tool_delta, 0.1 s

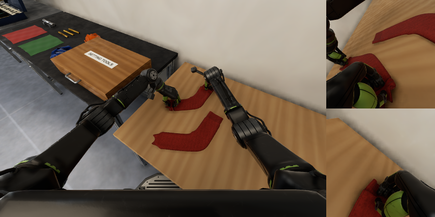R 282 574 564, 2 100 3, 58 -3 81, 10, tips 17 42 119, 20 65 124, 4 71 124, -13 73 121, -28 75 109. L 42 574 434, 2 100 -1, -100 2 7, 12, tips 17 -40 120, 20 -65 123, 4 -71 124, -13 -71 122, -27 -73 110. Base. Head 0 54. Camera 1388, 0 81 58, 100 0 0

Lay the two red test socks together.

R501497499500500500525t498478506i501510502m500503502r500502500l500502500 L501499500500500500508t499509503i500498501m500501500r500503500l500503500 B500500500
